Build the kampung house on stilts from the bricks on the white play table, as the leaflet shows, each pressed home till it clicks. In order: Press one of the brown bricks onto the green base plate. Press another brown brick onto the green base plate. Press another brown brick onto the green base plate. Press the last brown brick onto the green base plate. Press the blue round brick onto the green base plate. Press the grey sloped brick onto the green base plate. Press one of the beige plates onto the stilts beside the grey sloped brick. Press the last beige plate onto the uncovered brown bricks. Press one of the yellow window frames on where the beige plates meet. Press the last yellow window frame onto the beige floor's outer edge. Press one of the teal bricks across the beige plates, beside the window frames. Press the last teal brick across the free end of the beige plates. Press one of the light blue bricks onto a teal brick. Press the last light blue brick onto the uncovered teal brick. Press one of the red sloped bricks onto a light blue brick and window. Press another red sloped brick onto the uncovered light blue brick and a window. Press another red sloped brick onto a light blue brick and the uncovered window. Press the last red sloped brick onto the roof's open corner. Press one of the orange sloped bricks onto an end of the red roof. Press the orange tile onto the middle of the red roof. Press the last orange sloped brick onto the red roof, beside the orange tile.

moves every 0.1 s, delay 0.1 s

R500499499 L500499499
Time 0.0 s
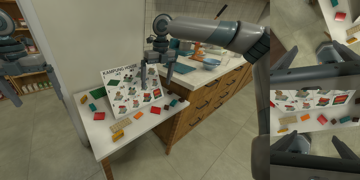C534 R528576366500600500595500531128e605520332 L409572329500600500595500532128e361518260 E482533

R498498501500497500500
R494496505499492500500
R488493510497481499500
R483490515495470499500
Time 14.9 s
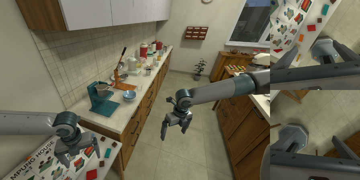C534 R556645341500600500595500531128e627541320 L439649309500600499595501532128e363552276 E482533

B505496489
B505499497
B511500500
B520500500
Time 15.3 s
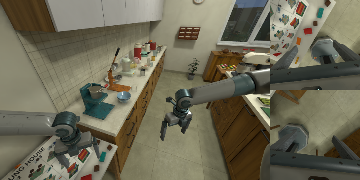C533 R556645342500600500595500531128e630541320 L439649310500600500595500532128e365552280 E482533

B529500501
B537500501
B543500500
B548500500
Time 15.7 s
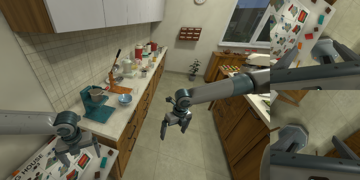C533 R556645343500600500595500531128e630541319 L439649311500600500595500532128e366552279 E482533

B551500500
B554500501
B554500500
B554500500
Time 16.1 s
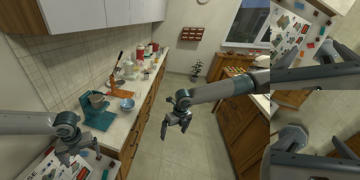C533 R556645342500600500595500531128e631541318 L439649310500600500595500532128e366552278 E482533

B551500500
B548500501
B542500501
B536500500
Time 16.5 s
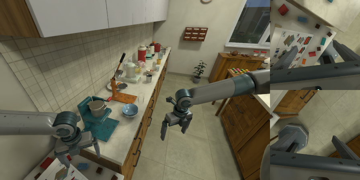C534 R557645341500600500595500531128e631541317 L439649310500600500595500532128e367552277 E482533

B528500500
B520500500
B511500500
hold
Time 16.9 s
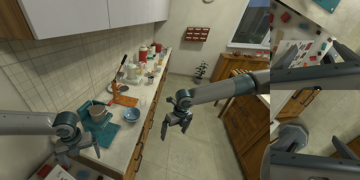C534 R557645341500600500595500531128e631541319 L440649309500600500595500532128e366552279 E482533

hold
hold
hold
hold
